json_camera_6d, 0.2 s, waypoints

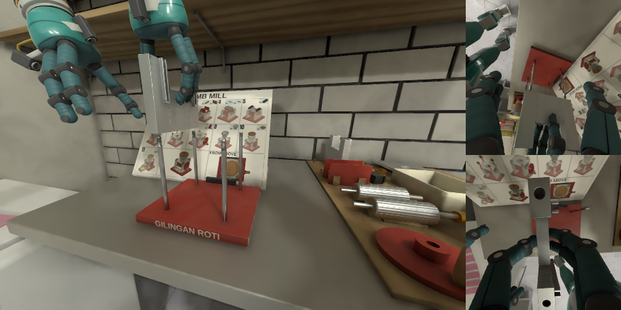R -105 -112 288, 8 89 45, 96 5 -27, 11, tips 0 -15 145, 12 14 146, -12 14 146. L -209 -78 270, 43 87 24, -6 -23 97, 126, tips 0 75 146, 12 -74 147, -12 -74 147. Base. Head -20 14. Camera 186, 0 -97 -24
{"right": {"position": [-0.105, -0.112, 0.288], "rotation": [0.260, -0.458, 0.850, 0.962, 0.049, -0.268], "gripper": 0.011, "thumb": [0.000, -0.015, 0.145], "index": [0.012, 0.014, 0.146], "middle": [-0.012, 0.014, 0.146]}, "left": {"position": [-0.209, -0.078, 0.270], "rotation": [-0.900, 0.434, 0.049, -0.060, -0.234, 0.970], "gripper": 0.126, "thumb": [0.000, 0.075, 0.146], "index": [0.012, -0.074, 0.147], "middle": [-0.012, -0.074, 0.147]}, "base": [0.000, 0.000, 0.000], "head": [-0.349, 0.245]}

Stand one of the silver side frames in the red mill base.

{"right": {"position": [-0.105, -0.108, 0.288], "rotation": [0.260, -0.458, 0.850, 0.962, 0.049, -0.268], "gripper": 0.000, "thumb": [0.000, 0.014, 0.129], "index": [0.012, -0.009, 0.135], "middle": [-0.012, -0.009, 0.136]}, "left": {"position": [-0.209, -0.078, 0.270], "rotation": [-0.900, 0.434, 0.050, -0.060, -0.235, 0.970], "gripper": 0.126, "thumb": [0.000, 0.075, 0.146], "index": [0.012, -0.074, 0.146], "middle": [-0.012, -0.073, 0.147]}, "base": [0.000, 0.000, 0.000], "head": [-0.349, 0.244]}
